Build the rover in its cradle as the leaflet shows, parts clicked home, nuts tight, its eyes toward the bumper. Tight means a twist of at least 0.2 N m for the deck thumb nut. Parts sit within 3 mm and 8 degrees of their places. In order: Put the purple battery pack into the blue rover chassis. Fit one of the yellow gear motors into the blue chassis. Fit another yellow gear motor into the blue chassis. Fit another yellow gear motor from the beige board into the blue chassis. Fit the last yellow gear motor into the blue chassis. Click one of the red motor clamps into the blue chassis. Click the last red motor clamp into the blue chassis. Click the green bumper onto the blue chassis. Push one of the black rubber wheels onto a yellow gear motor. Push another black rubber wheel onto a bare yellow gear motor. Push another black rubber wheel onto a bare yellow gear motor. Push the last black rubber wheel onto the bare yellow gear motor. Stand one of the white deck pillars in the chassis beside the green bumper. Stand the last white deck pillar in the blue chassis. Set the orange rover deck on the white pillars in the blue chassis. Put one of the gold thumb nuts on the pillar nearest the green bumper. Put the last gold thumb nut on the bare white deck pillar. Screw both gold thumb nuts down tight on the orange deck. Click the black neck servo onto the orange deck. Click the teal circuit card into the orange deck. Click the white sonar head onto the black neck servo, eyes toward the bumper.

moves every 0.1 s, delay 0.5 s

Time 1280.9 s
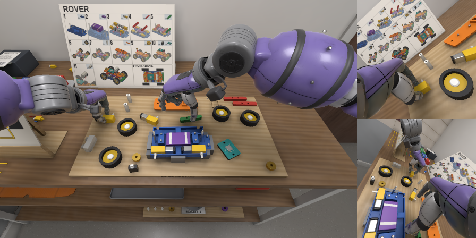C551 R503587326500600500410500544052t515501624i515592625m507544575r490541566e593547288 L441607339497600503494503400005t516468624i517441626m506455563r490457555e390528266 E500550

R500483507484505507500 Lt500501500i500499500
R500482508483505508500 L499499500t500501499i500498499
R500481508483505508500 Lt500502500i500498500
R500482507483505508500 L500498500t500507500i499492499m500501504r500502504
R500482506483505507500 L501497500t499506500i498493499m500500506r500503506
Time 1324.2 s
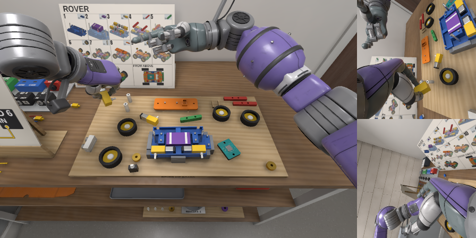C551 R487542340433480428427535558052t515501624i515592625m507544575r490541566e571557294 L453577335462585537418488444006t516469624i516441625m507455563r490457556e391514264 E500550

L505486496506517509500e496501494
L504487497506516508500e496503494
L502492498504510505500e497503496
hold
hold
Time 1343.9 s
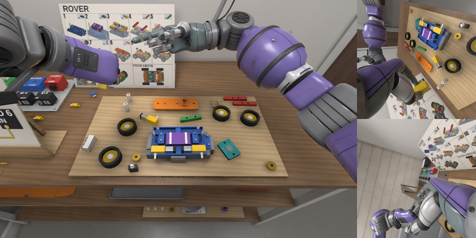C551 R488542340433480428427535558052t515501624i515592625m507544575r490541566e572556294 L458561333474562574405468494005t515468624i516440625m507455563r490457555e387514257 E500550

L503486498506517509500
L503486498506516509500e498503498
L503485498506517508500
L503486498506517508500t504474489i504525489
L503485498506517508500
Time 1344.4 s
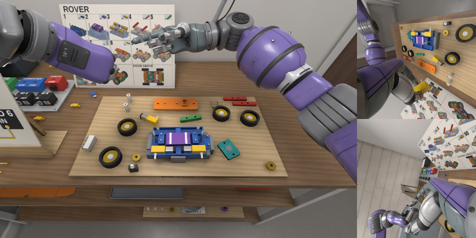C550 R488543340433480428427535558052t515501624i515592625m507544575r490541566e572556294 L460554332489552585412455516005t515468624i516440625m507455563r490457555e386515255 E500550

L504485498506517509500
L503485499507517508500
L503486499506517508500
L503485498506517508500
L504487499507516508500
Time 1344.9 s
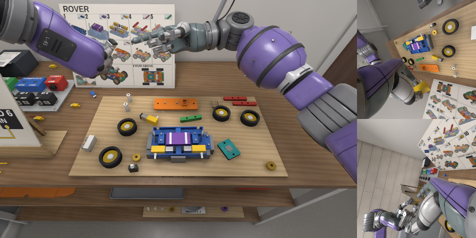C551 R488542340433480428427535558052t515501624i515592625m507544575r490541566e572556294 L463546331509542590428440535005t516467624i517440625m507455563r490457555e385515253 E500550

L505488499507517508500
L506493498508517507500e502495501
L506497498509517507500e501497500
L508502497510516506500
L509506497510516505500
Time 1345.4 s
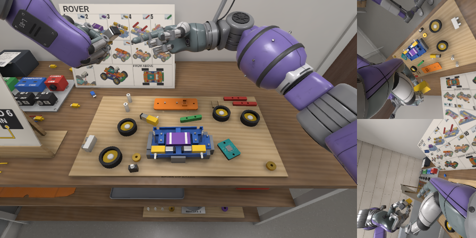C551 R488542340433480428427535558052t515501624i515592625m507544575r490541566e572556294 L465538330531535589450427546005t516467623i517439625m507455563r490457555e385514254 E500550

L510508497510516504500
L510509498509515503500
L513509504506511502500
L515507511504506501500
L511504510
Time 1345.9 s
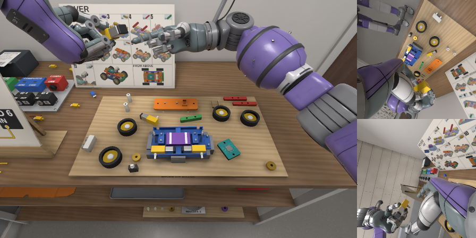C551 R487542340433480428427535558052t515501624i515592625m507544575r490541566e572556294 L470537328555525580476413544005t516467623i517439625m507455563r490457555e386514254 E500550

hold
hold
hold
R503496497505499498500
R507492495511497495500 L500500500
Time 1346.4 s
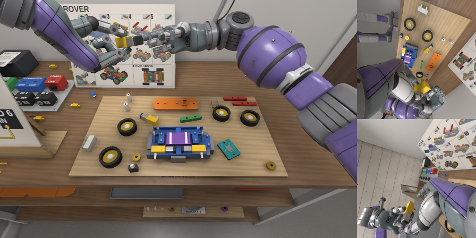C551 R488542340433480428427535558052t515501624i515592625m507544575r490541566e572556294 L477540330567520572486408538005t516467623i517439625m507455563r490457555e387515259 E500550

R509493493515496493500
R508500494516495493500
R507507495517495492500
R505511495517495492500 L500499501499499500500
R504514495517495492500 L499495506496496499500t505475490i504526488
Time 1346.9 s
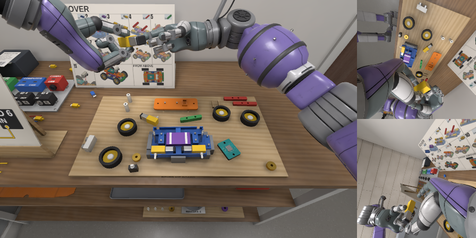C551 R489541339434488426427533559052t515501624i515592625m507544575r490541566e573554295 L477540331567520572486409538005t516467623i517439625m507455563r490457555e388515259 E500550

R504515496517495492500 L499491511492492498500
R504516497518495492500e505491501 L499492515489488497500
R504516496518495492500 L499495515487486496500e510488511
R503515495517495492500 L499503513487486496500
R503515495517495492500 L499509511487486496500t500475490
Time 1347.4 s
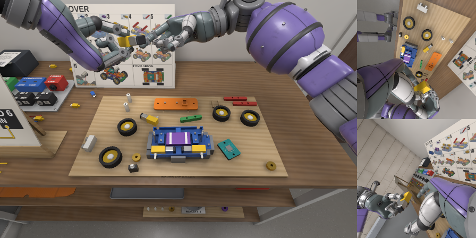C551 R492545336441516421426526562052t515501624i515592625m507544575r490541566e575550296 L477540331566520572486409539005t516467623i517439625m507455563r490457555e388515259 E500550

R503516496517495493500 L500517509488486496500
R504516495517495493500 L500520508488485496500
R503516494517495492500 L500521507487486496500
R503516495517495492500 L500521507487486496500
R503516495517495492500 L500521508487486496500e508497509
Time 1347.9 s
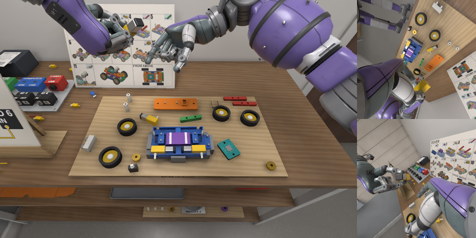C550 R495555334453551428423516561052t515501624i515592625m507544575r490541566e578546295 L476540339549534580468421553005t519467624i516440625m507455563r490457555e393510265 E500550

R503517494517495492500 L500522508487486497500e509497510
R503516494517495492500 L500520508488487497500
R503517494517495493500 L500521508488487496500
R504517494517495493500 L500521508487486496500t499475490
R504517493517495492500 L500521508487486496500
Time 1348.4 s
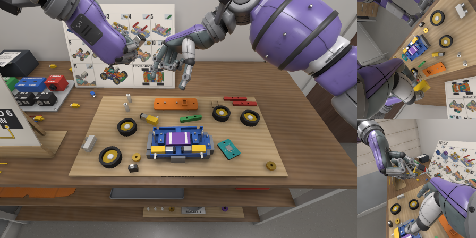C550 R497564332467574442419509558052t515501624i515592625m507544575r490541566e581546294 L475550342533549581450436559005t518467624i516440625m507455563r490457555e395511269 E500550

R504516493517495492500 L500521508488486496500
R504517492517495492500e511497495 L499522509487486496500
R505517492517495493500 L500521509488486496500e510503510
R505517492516495493500 L500521509488486496500
R504518494512496494500 L500520509488486496500
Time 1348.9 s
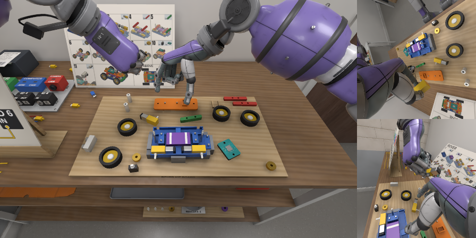C551 R499575329484594469415503552052t515501624i515592625m507544575r490541566e587546291 L474563347516567573430456556005t517467624i516440625m507455563r490457555e401513276 E500550

R502518496508498496500 L499521509487486496500
R501513498504499498500 L498523509487486496500
L499522509487487496500
L499521509488486496500
L499521510488486496500
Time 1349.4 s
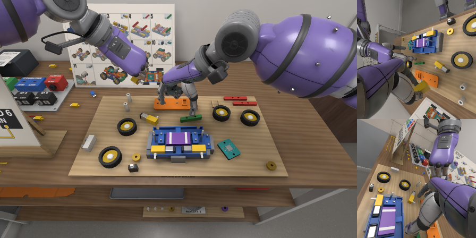C550 R502583327498600496411500545052t515501624i515592625m507544575r490541566e592545289 L474574351505581558415473544005t516467624i516440625m507455563r490457555e406515282 E500550

R500500500 L499521511488486497500e515509511
L499522511487486496500
L499521512487486496500
L497522512487486496500
L498520513488486496500
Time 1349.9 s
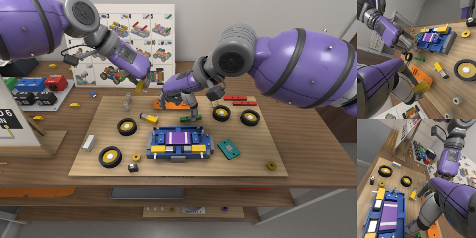C551 R503587326500600500410500544052t515501624i515592625m507544575r490541566e593547288 L473586355499593538404488526005t516467624i516440625m507455563r490457555e411522287 E500550

L498521512489487497500
L499521510491490498500
L499520506494493498500
L499513503
hold
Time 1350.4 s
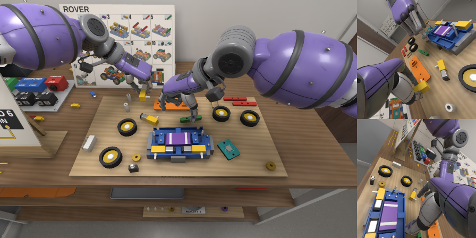C551 R503587326500600500410500544052t515501624i515592625m507544575r490541566e593547288 L472597360499599516400498505005t516467624i516440625m507455563r490457555e419529292 E500550

hold
hold
L501489498500496500500
L504479496500492500500
L507475493500487500500
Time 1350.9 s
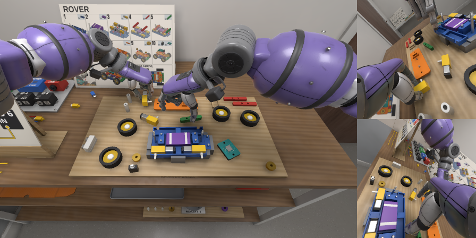C551 R503587326500600500410500544052t515501624i515592625m507544575r490541566e593547288 L472606363501600504400502491005t516467624i516440625m507455563r490457555e427538295 E500550

L509479490500483500500
L506483488500481500500e479471488
L502486487500480499500e482470488
Re500501500 L495490486499480499500e484470487
L489492486499480499500e486473487
L485496486499480500500e485478485
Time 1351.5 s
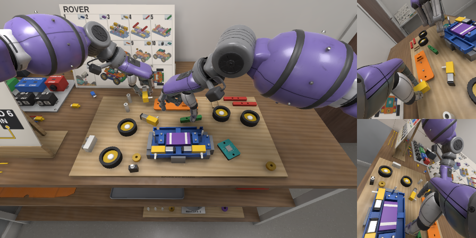C550 R503587326500600500410500544052t515501624i515592625m507544575r490541566e593547288 L473600362501600504402501481005t516467624i516440625m507455563r490457555e421532293 E500550

L482497485500480500500e485480484
L480498485500480500500e485482483
L481497485500480500500e487484484
L481500486499480500500e486492485
L481503487499479500500e482505485
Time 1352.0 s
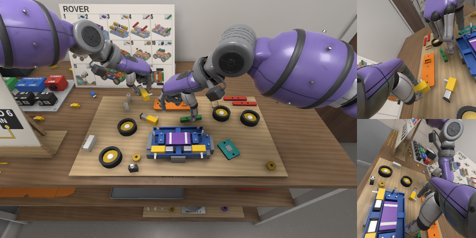C550 R503587326500600500410500544052t515501624i515592625m507544575r490541566e593547288 L472593354500600504417502445005t516467624i516440625m507455563r490457555e410515285 E500550

L480505490500479500500e479517485
L480507492500480500500e480523486
L480509494500480500500e481528487
L480511494500480500500e485527489
L479512495500480500500e489519492
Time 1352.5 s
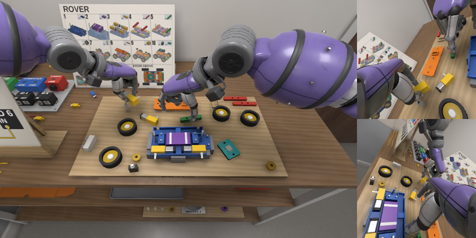C550 R503587326500600500410500544052t515501624i515592625m507544575r490541566e593547288 L463592347499600503438502421005t516467624i516440625m507455563r490457555e404509278 E500550

L479514494500480500500
L480512495500480500500
L481514494500480500500
L485515496500485500500
L490517497500490501500
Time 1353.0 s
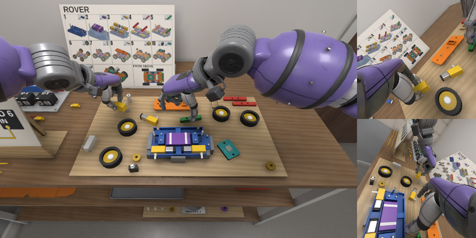C550 R503587326500600500410500544052t515501624i515592625m507544575r490541566e593548288 L451596342498600502474502403005t516467624i516440625m507455563r490457555e393522270 E500550

L495511499500495501500
hold
L500500500
hold
L500501500
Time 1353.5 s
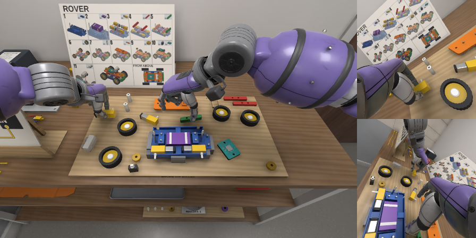C550 R503587326500600500410500544052t515501624i515592625m507544575r490541566e593547288 L442603340498600501506502400005t516467624i516440625m507455563r490457555e392527268 E500550

L500502500
L500503500499500500500
L501503500
L501503500
hold
L500501500500499499500
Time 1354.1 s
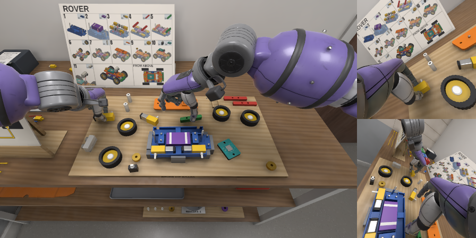C551 R503587326500600500410500544052t515501624i515592625m507544575r490541566e593547288 L441606339497600501509502400005t516467624i516440625m507455563r490457555e392528269 E500550

hold
L500500500500500500500
R500499500 Lt501481493i504521492
R500494503495502502500 Lt500493498i501507498
R500488505490503505500 Lt500501500i500499500
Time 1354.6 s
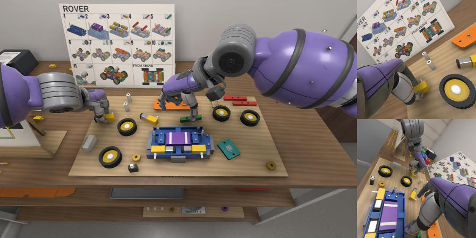C551 R503587326500600500410500544052t515501624i515592625m507544575r490541566e593547288 L442607339497600501509501400005t516467624i516440625m507455563r490457555e392528269 E500550

R500485507486504507500 L500500500t500501500i499499500
R500483507484505507500 Lt500502500i499498500
R500482508483505508500 Lt500502500
R500482507483505508500 L499499500t501505500i500495500m500500502r500501502
R501482507483505508500 L500498500t500504500m500501505r500501505
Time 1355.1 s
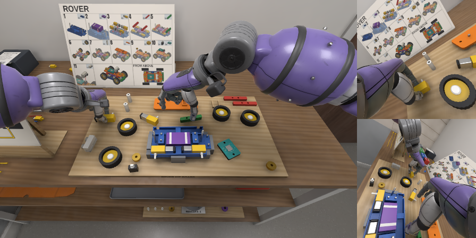C550 R503585327498600495411500546052t515501624i515592625m507544575r490541566e592547288 L442607339497600501509501400006t515468624i516439625m507455563r490457555e392528269 E500550

R501481506483505507500e493496505 L500496500m500501504r500501505
R500482506483504507500e492496505 L500494500500499499500m500501507r500501505
R500483506483505508500e493498504 L500492500r500501505
R500484506483505508500 L500490500m500500505r500501505
R501483506483505507500 L500489500499500499500t500502501i500499500r500501504
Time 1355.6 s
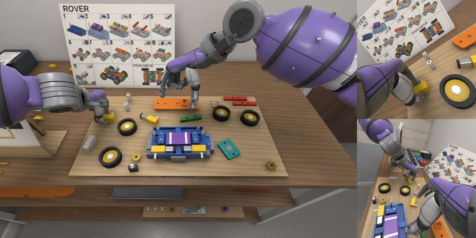C551 R502575330481592465415503553052t515501624i515592625m507544575r490541566e589546290 L442607339497600500509501400014t515473624i515433625m507456565r490458557e392528269 E500550

R501483505484505507500 L500490500m500500502
R500483505483505508500 L500492500500499499500e499495498
R501484505483505508500 L500495499500499499500e500494500
R501484505484505507500e497504502 Le500497500
R500484504483505507500e495502502
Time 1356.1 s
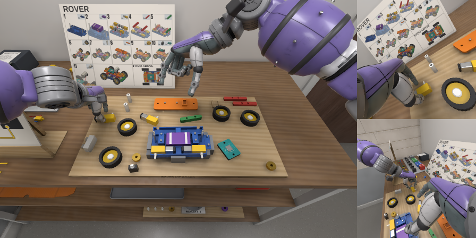C551 R502565332466573441419510558052t515501624i515592625m507544575r490541566e585545292 L442602339499600500510500401015t515475624i515432625m507457573r490459565e391527268 E500550

R499481504483504508500 L500498501
R500485504483504508500
R501486505483505508500
R500483504484505507500
R500484503483505507500
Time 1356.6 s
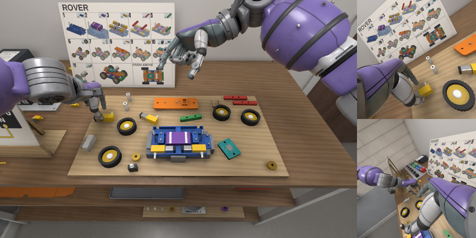C551 R502555333453550428423516561052t515501624i515592625m507544575r490541566e583546293 L442599339500600500511500401017t515476625i515431626m507457574r490460566e391524267 E500550

R500484503483505508500
R500486504483505508500
R500488505483505507500
R499492506484505507500
R498498507486504507500
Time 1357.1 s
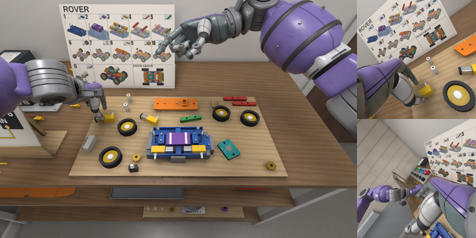C550 R501546336441517421425526561052t515501624i515592625m507544575r490541566e581549294 L442600339500600500511500401017t515476625i515431626m507457574r490460566e391524268 E500550

R498504507489503505500
R499505505493502503500
hold
hold
hold
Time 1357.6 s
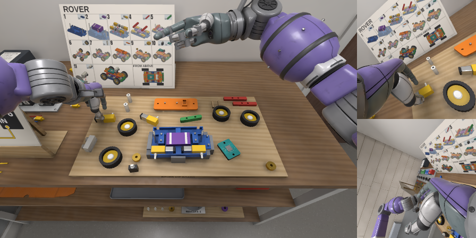C550 R500539338434488426427533559052t515501624i515592625m507544575r490541566e581552293 L442600339500600500511500401017t515476625i515431626m507457574r490460566e391524268 E500550

L500507500500502500500
L500515501500503500500t500495500i500503500
L500518500t500493500i500505500
L500515500i500505500
L500508500t500494500i500505500
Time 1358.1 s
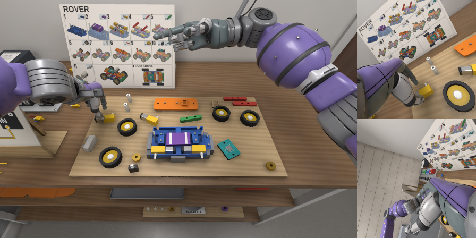C550 R500540340433480428427535558052t515501624i515592625m507544575r490541566e580555292 L442600339500600500511500401017t515476625i515431626m507457574r490460566e391524268 E500550

Lt500495500i500505500
L500500500t500494500i500506500
Lt500494498i500506498
Lt502484494i503516494m500500498r500500497
Lt503474489i505525489m500500497
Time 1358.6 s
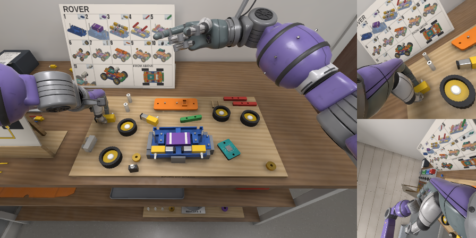C551 R500540340433480428427535558052t515501624i515592625m507544575r490541566e580555292 L442607339500600500508500400009t515470625i516435626m507457574r490460566e392527269 E500550

R497500501 L500499500500501500500t503472488i505527488r500500497
R485501502 L501490499500503501500t503472488i505527488m500500497r500500497
R473503504 L503481499500507503500m500500497r500500497
R470506501 L505479499500512506500m500500497
R475507497 L508483498499516508500m500500497r500500497
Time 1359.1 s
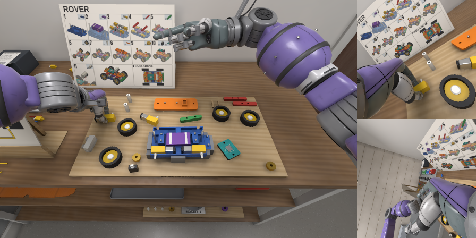C551 R500540340433480428427535558052t515501624i515592625m507544575r490541566e580555292 L442607339500600500508500400005t515467625i516438625m507457573r490460565e392528269 E500550

R485505496 L510485497499518508500
L509485497499518508500m500500497r500499497
R499500500 L508485497499518508500
L509485497499518509500m500500497r500499498
L509486497499518509500
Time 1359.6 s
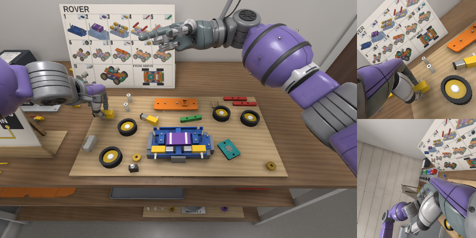C551 R490542340433480428427535558052t515501624i515592625m507544575r490541566e574555294 L443601339494600500496500400004t515466624i515439625m507457568r490460560e392525268 E500550

L508486497500518509500
L507485497501518508500m499499499r500498499e499497498
L507485496503518508500e499496497
L507485496504518509500
L507485496505517509500
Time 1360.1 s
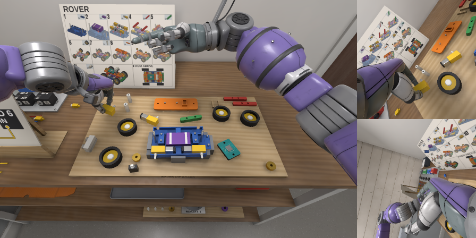C551 R487543340433480428427535558052t515501624i515592625m507544575r490541566e572557294 L447592337478597504461494408004t515466624i515439625m507457564r490458557e393519268 E500550

L506485496506517508500
L505486497506516508500
L505486497506517508500
L505486496506517508500e496502494
L505485496506517508500e495502493
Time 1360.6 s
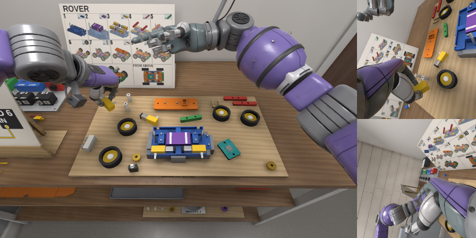C551 R487542340433480428427535558052t515501624i515592625m507544575r490541566e572557294 L451584336466592518435491425004t515466624i515438625m506456563r490457556e393515267 E500550

L505485496506517508500
L505485497506517508500
L505486496506517508500
L505486496506517509500e496501494
L504486497506517509500e496502494
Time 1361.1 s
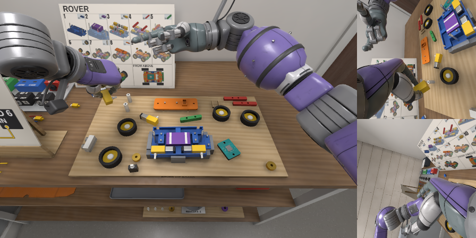C550 R487542340433480428427535558052t515501624i515592625m507544575r490541566e572557294 L453576335462584539417487446004t515466624i515438625m506456563r490457556e391515264 E500550

L504487497505517508500e495502493
L504486497506516507500e497499493
L503491498504510505500
hold
L500500500
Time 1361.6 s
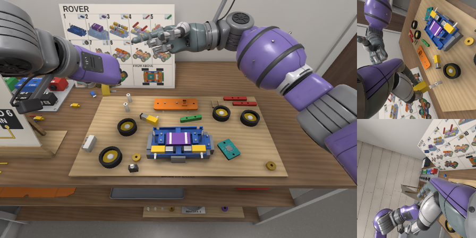C550 R487542340433480428427535558052t515501624i515592625m507544575r490541566e572557294 L456568334465572560407478472004t515466624i515438625m506456563r490457556e389514261 E500550

hold
L500499500500501500500
L502494498502507503500
L503489497505513506500e497504495
L504486497506516508500e495505494
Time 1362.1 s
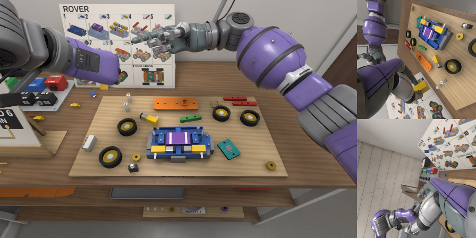C551 R487542340433480428427535558052t515501624i515592625m507544575r490541566e572557294 L457564333470566569405472485004t515466624i515438625m506456563r490457556e388514259 E500550

L503486497506517508500e497501494
L503485497506517508500
L504486497506517509500
L504486498506517509500e498503497
L503485498506517508500
L503485498506518508500
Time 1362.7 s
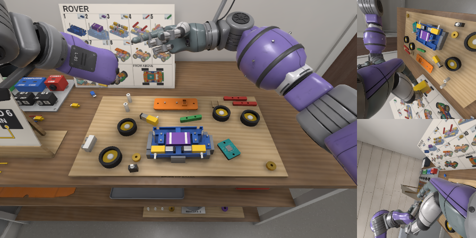C551 R487542340433480428427535558052t515501624i515592625m507544575r490541566e572556294 L459559333478559578407464501004t515466624i515438625m506456563r490457556e386515256 E500550

L503485498506517508500
L503486498506517509500
L503485498506517509500
L503485498506517508500
L503486498506517508500
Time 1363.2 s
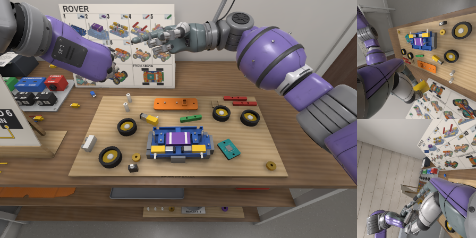C551 R487542340433480428427535558052t515501624i515592625m507544575r490541566e572556294 L461551331496548588417450523004t515466624i515438625m506456563r490457556e385515254 E500550

L503486499506517508500e501502503
L504485499506518509500
L504487499507517508500
L504488499507517508500
L505493498508517507500
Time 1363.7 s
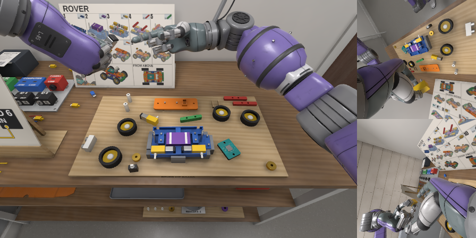C551 R487542340433480428427535558052t515501624i515592625m507544575r490541566e572557294 L464543330517539591436435540004t515466624i515438625m506456563r490457556e385514253 E500550

L507497498509517507500
L508502497510516505500
L509506497510516504500
L510508497510517504500
L511509498510515504500t502473489i505528487m500499500
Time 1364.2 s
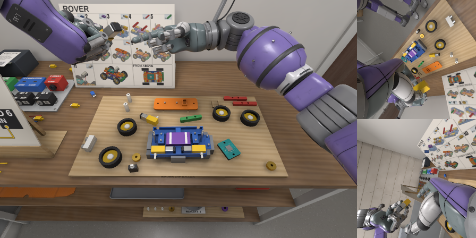C551 R487542340433480428427535558052t515501624i515592625m507544575r490541566e572557294 L466537330537533587458423548004t515466624i515438625m506456563r490457556e386514254 E500550

L514509504507510503500e504499508
L515507511504506501500e508496514
L510504510
hold
L500500500
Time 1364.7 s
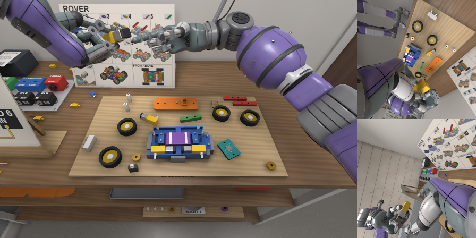C550 R487542340433480428427535558052t515501624i515592625m507544575r490541566e572557294 L472538328561523576482411542004t515466624i515438625m506456563r490457556e385517255 E500550

L500499499t506474489
R500500500501500500500
R498500499504500502500 Lt508473489
R496499496507500505500
R494499494510501509500
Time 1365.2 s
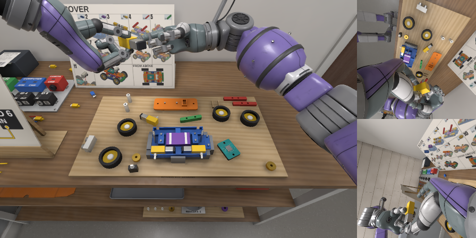C551 R487543340433480428427535558052t515501624i515592625m507544575r490541566e572557294 L477541331567520572486409538004t512466624i518439625m506455563r490457556e387516259 E500550

R492499493511502510500t500504500i500496500
R489498490509501508500t500506500i500494500
R488497487505500504500i500494500
R492498491t500505500i500494500
R497499497t500505500i500494500
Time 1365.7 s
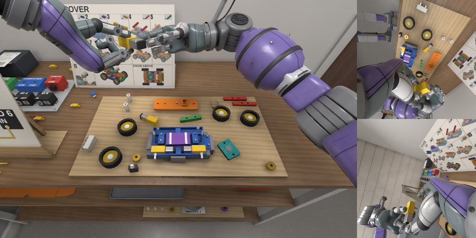C551 R486542339434482427425528561052t515501624i515592625m507544575r490541566e571559294 L477540331567520572486409538004t514466624i518439625m506455563r490457556e387516259 E500550

Rt500505500i500499500
Rt501505500i501494500m500500499 Lt507473488
R500500499t501516499i502483499m500500497r500500498
Rt502526497i503472496r500500497
Rt502529496i503470495m500500497
